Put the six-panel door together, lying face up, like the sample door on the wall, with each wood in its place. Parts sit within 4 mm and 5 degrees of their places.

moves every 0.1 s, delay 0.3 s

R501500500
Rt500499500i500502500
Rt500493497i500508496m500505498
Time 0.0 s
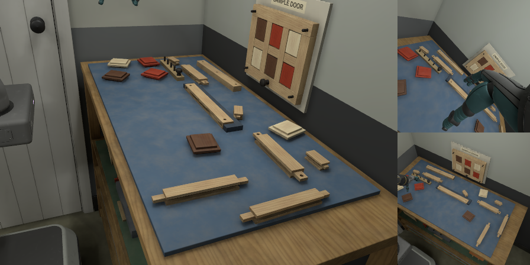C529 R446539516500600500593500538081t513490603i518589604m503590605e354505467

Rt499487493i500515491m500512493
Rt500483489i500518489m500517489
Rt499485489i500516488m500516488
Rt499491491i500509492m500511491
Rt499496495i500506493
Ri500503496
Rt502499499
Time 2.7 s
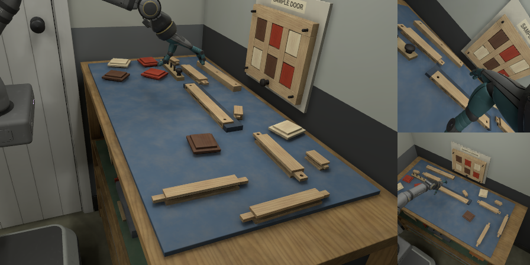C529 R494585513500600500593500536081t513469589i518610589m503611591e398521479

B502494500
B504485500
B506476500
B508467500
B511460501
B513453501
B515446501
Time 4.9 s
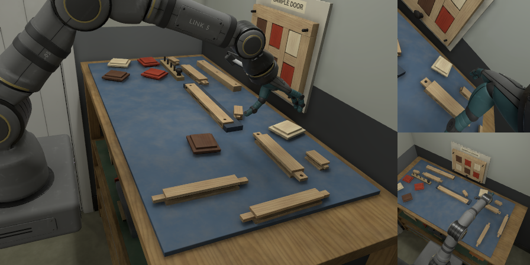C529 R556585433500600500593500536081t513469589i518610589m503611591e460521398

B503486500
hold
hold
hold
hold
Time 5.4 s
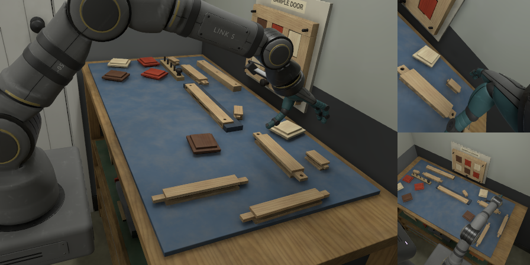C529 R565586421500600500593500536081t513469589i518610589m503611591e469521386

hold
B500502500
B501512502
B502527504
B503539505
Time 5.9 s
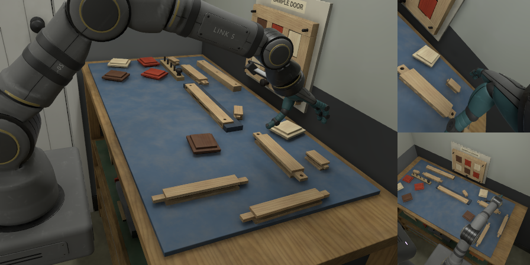C529 R565585421500600500593500536081t513469589i518610589m503611591e469521386

B503541505
B503531504
B501515502
hold
hold
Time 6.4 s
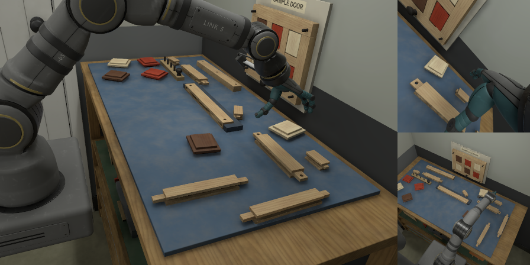C529 R560585436500600500593500538081t513469589i518610589m503611591e464521399

hold
hold
hold
hold
R500512501t500502503i500497503m500497503
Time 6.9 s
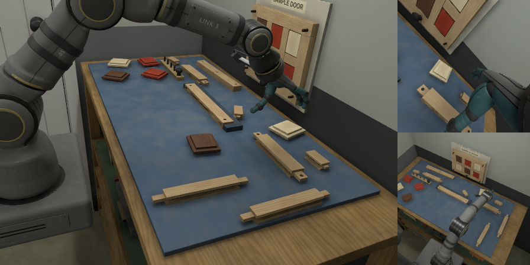C529 R558585440500600500593500538081t513469589i518610589m503611591e463521403

R499525502501500499500t500508507i500492507m500491507
R499538504501500498500t500511509i500488509m500488509
R499543504t500510507i500487509m500488509
R499540504501500498500t500507504i500487508m500488507
R499534503501500498500t500504502i500488507m500488506
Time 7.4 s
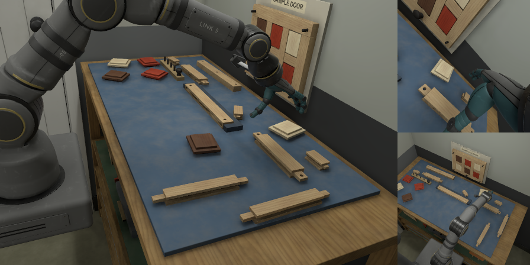C529 R558590441500600500593499538081t513473593i518606594m503606595e463521403

R499522502t500504502i500488505m500487504
Rt500505503i500488503m500489502
Rt500507504i500490501m500489501
Rt500507503i500489500m500488500
Rt500509503i500491500m500490500
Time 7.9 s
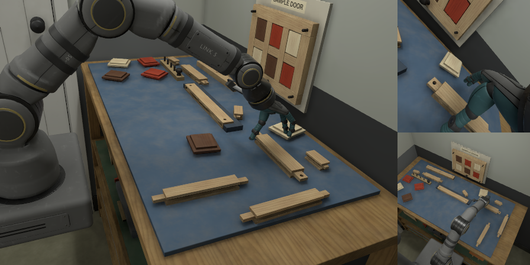C529 R558604442503600501592497538081t513483600i518587605m503587605e466524405

Rt500512502i500496500m500495500
Rt500511501i500497500m500497500
Rt500511501i500501500m500499500
R501499499t500509501i500493500m500495499
Rt499500500i500499500m500499500
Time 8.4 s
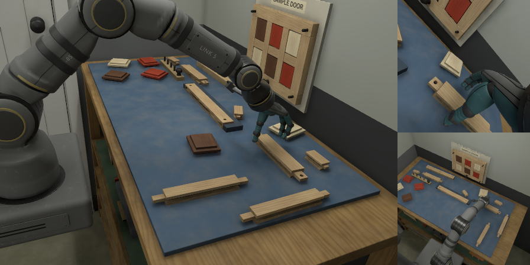C529 R558604442503600501592496538065t513496605i518573606m503573605e467525405

Rt500501499
hold
Rt500502500
Rt500508500i500495500m500498500
Rt500502500i500501500m500501500
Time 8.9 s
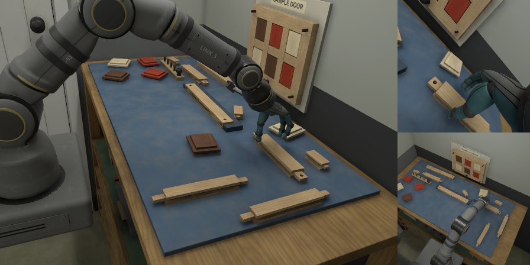C529 R558604442503600501592496538055t513504605i518571606m503571605e467525405

R500505499t500504500i500496500m500495500
R500514499t500504500i500495500m500495500
R500520499i500496500
R501520499t500504500i500495500m500495500
R500515500t500504500i500494500m500495500
R500508500t500504500m500495500
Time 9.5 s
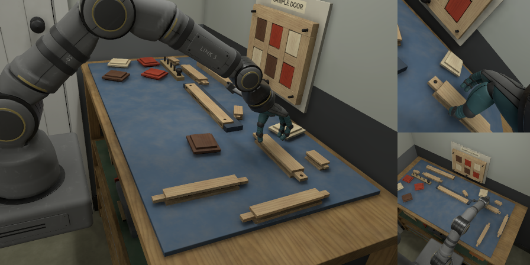C529 R558605442503600501592496538046t513510605i518568606m503568605e467525405

Rt500504500i500494500m500495500
Rt499504500i500494500m500495500
Rt499500500i500499500m500495500
Rt500504499i500497499m500499499
Rt501511498i500494498m500498499
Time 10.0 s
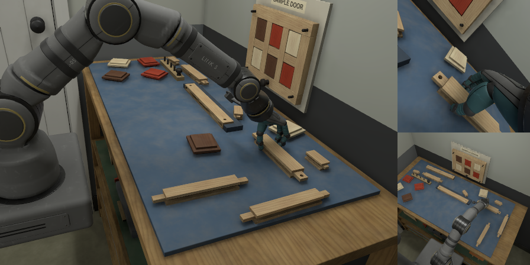C529 R558611442503600501592496538034t513515605i518561606m504561605e469527405

Rt502517496i500490497m500496498
Rt501518496i500489497m500495498
Rm500494498
R501498499i499488497
R501488499
R499476500500501500500
R491465503499508500500
R481463507499516500500
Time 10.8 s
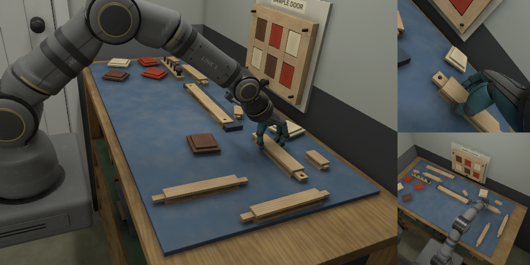C529 R558611442503600501592496538029t513517604i518558605m503559605e469527405

R469472511499527500500
R459484514500536500500
R453492516500543500500
R450495517500547499500
R449495517500548499500
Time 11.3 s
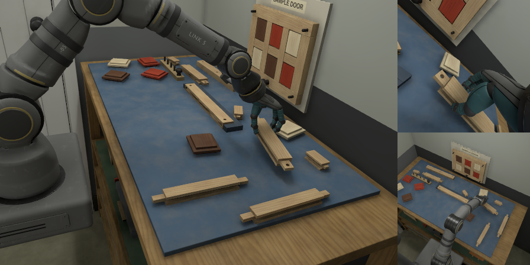C529 R552600444503600500598497520029t513517604i517558605m503559605e460521411

R449496517499548498500
R448497517499548498500
R448498518499548499500
R447499518499548499500
R448501517499547500500
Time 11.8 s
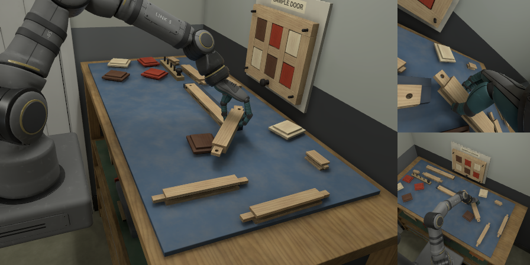C529 R532598452502600499591498459029t513517604i517558605m503559605e440522431

R455510515499541500500
R464520511499532501500
R477529507499521501500
R489532503
R499527502
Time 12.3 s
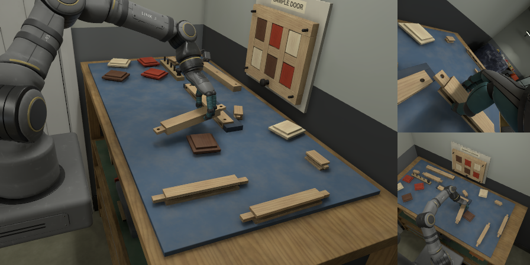C529 R513599459503600497550496414029t513517604i517558605m503559605e432530441

R504520502
R506511501t502516496
hold
hold
hold
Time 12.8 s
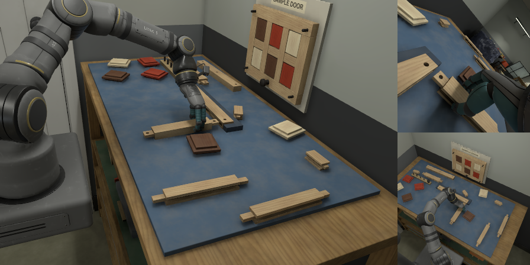C529 R509610461502600496538496408029t513517604i517558605m503559605e434537446

hold
R500500500
R500500501
R501501503
R503501503
R506500503
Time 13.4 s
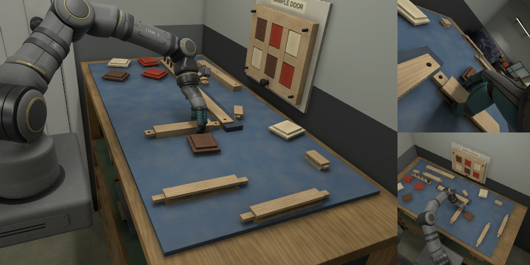C529 R510611461501600496538496408029t513517604i517558605m503559605e435538446

R507500503
R508500502
R508500502
R508500502
R508500502
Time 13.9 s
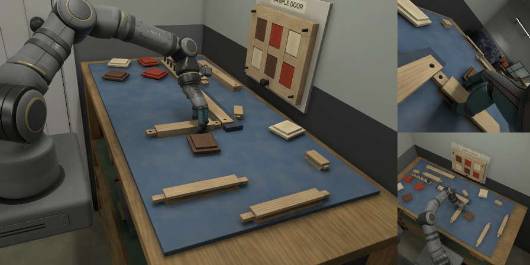C529 R511611463501600496538496408029t513517604i517558605m503559605e436540447

R508500503
R508500502501499500500
R508500502
R508500502
R508500503500499500500
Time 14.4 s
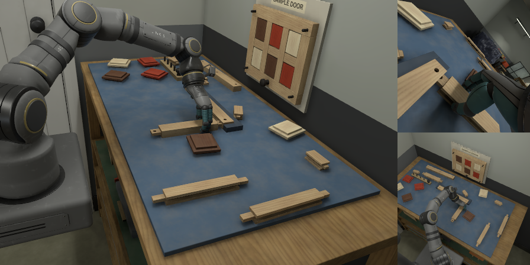C529 R514611464501600496538496408029t513517604i517558605m503559605e438541447

R508501503
R507500502
hold
hold
hold
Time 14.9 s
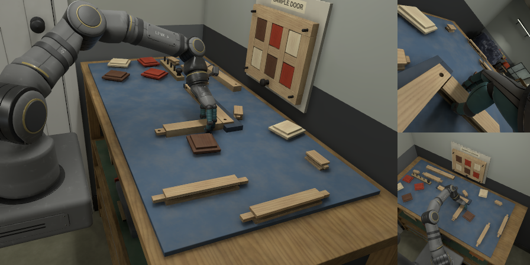C529 R517611465501600497539496408029t513517604i517558605m503559605e441543447

R502500500t502513498i500491498m500496499
R501501500t501505499i500496499m500498499
Rt500499500i500501500m500501500
Rt500499500m500501500
Rt500498500i500502500m500502500
R500498499t501498500i500502500m500502500
R500487498t501495500i500506500m500506500
R502475494t501494500i500507500m500506500
R513473478t501496500i501506500
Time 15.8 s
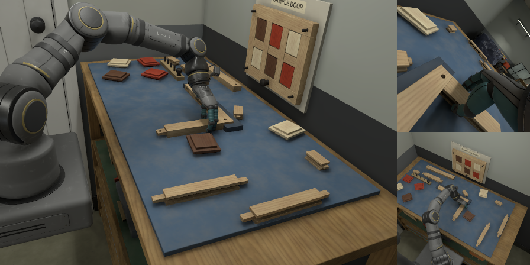C529 R518611465501600497539496408033t511515604i517560605m503561605e442544447

R525478459m501503500
R536487441500499500500t500501500
R541494433
R542498430
R543499429
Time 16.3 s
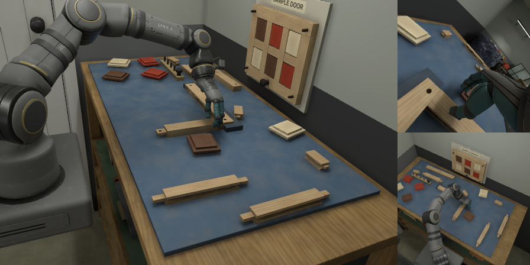C529 R522603458501600497539496408045t513510604i518568605m503567605e442539445

R543500428
R544500428499499500500
R544500428
R544500429
R543500429500499499500
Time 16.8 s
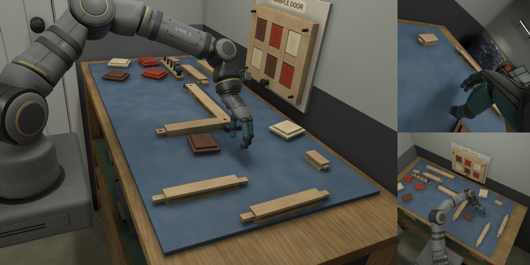C529 R537603430501600497540497409045t512511604i518568605m504568605e449534438

R542500430
R539499435500499499500
R535500443
R526502457
R518503470
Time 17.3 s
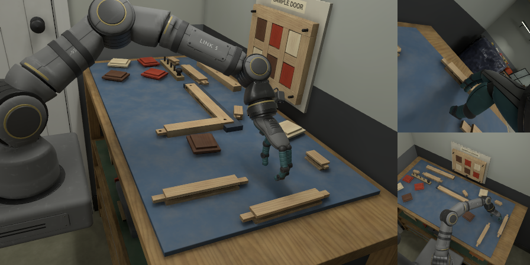C529 R554603401501600496541496409045t512511604i518568605m504568605e463536428

R510503483
hold
hold
hold
hold
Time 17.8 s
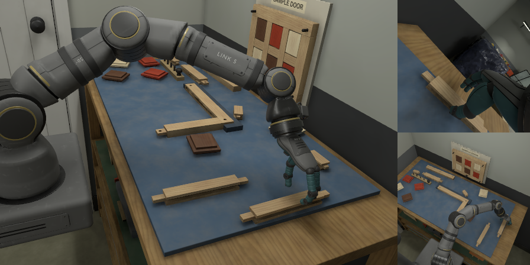C529 R562604386501600496542496409045t512511604i518568605m504568605e472539420

R500509500t500505500i500495500m500495500
R500518501
R500522501500499500500i500495500
R500519501t500504501i500495500m500496501
R500511500i500494500m500496501
Rt500504500i500494500m500495500
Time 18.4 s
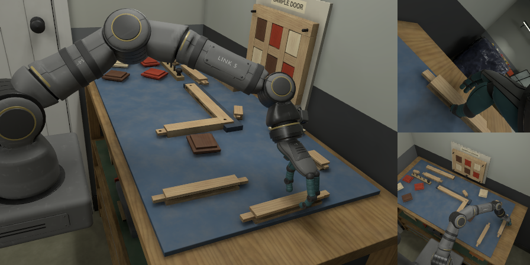C529 R562607386502600496542496409037t512514604i518564605m504564605e473540420

Rt500505500i500494500m500494500
Rt500505500i500494500m500494500
Rt500505500i500494500m500494500
Rt500501500i500498500m500494500
Ri500500499m500494499
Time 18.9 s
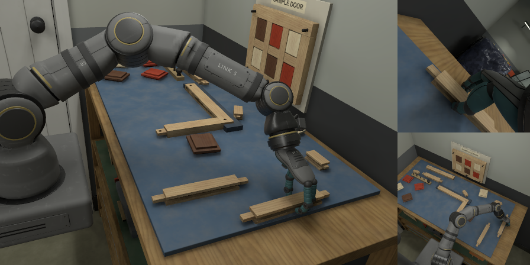C529 R562611386502600496543496410026t513519605i518557606m504558606e473542420

Rt501508498i500495498m500498499
Rt501515496i499491497m500498498
Rt502520494i499488496m500496497
Rt501518495i499489497
Rm500494498
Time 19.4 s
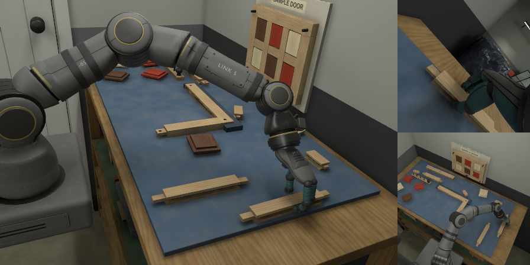C529 R562611386502600496543496410020t513521605i518553605m504553606e473542420

R500493500
R500480500
R495469507
R485463519
R472468535
R460479551
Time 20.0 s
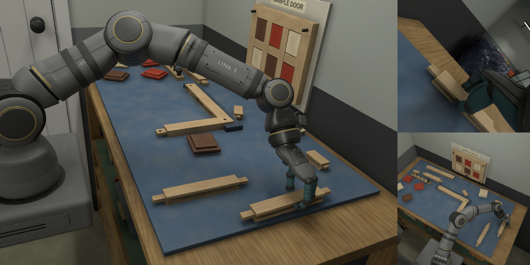C529 R562608386502600496543496410018t512523604i517552605m504553606e473541420

R451490562500501500500e455482530
R447497567
R446500569
R445500570
R445500570
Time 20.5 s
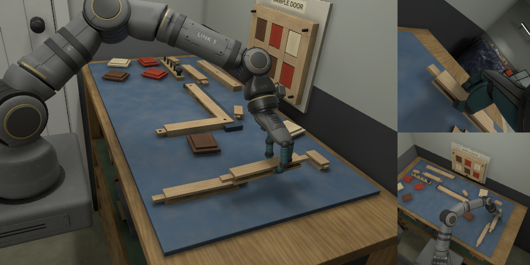C529 R550598404502600496543495410018t512523604i517552605m504553606e461533427

R445500570
R446500570500501501500
R446500570
R446500570
R445500570
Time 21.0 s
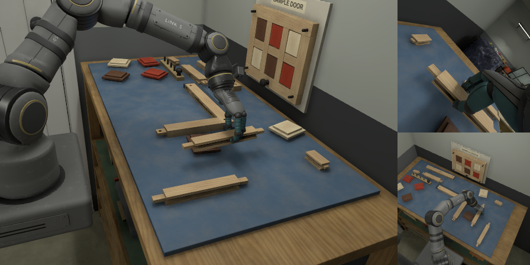C529 R529598432503600496542495409018t512523604i517552605m504553606e444529436

R445500569
R445500569
R450505564
R456513555
R468523540
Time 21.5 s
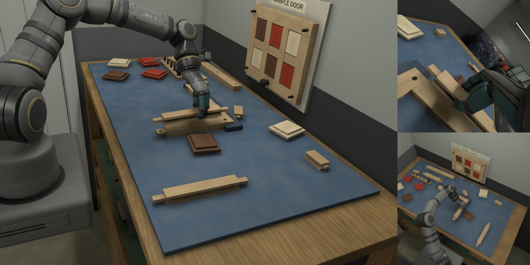C529 R508598461502600496541495409018t512523604i517552605m504553606e432532442

R481531524
R494531511500501500500
R503525505
R506515503
R505508501
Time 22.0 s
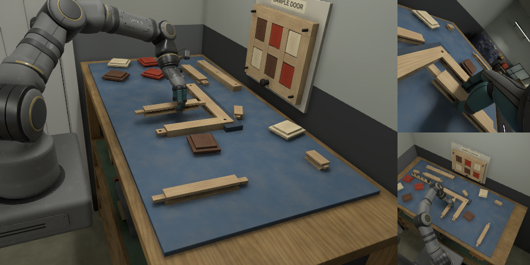C529 R495606480502600496541495409018t512523604i517552605m504553606e429540448

hold
hold
hold
R502500499
hold
R503499499
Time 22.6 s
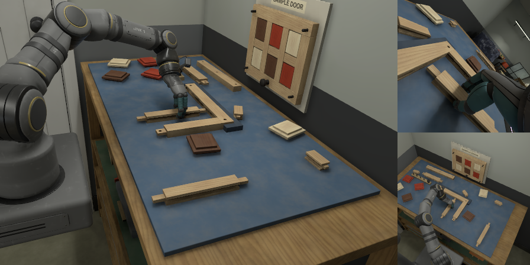C529 R496611481502600495541495409018t512523604i517552605m504553606e431544450

R505499500
R506499501
R507500502
R507500503
R507500502
R507499502
R507499502
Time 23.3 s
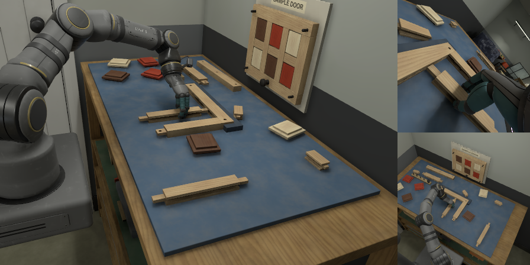C529 R497611481502600495541495409018t512523604i517552605m504553606e432545450

R507499502
R507500502
R507500502
R507500502
R507500503
